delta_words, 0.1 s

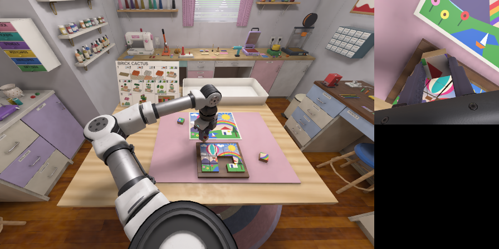R 83 485 412, -1 100 1, 69 0 72, 35. Base. Camera 576, 0 71 71, 100 0 0

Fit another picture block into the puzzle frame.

R right 47 down 1 near 44 ccw 19 close 5 B500500500
